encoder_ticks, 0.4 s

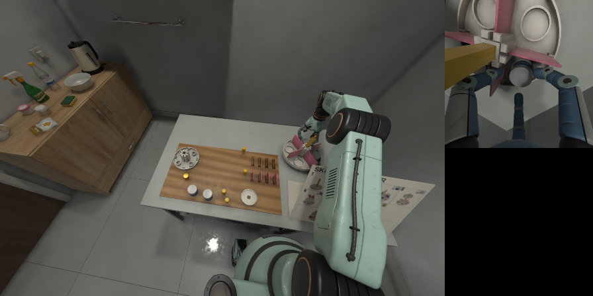R joints 15 66 48 -5 68 -23, 623 -196 878, -14 -7 -99, 98 16 -15, 58, tips 0 -40 148, 31 17 147, -31 18 146. Torso joints 319. Base. Camera 38 220 1559, 55 8 -83, 14 -99 0
2218,2803,2594,1988,2824,1792,58,0,-40,148,31,17,147,-31,18,146,319,0,0,2048

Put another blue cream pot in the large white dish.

2194,2771,2542,1964,2909,1644,54,0,-36,147,31,17,147,-31,17,146,319,0,0,2048
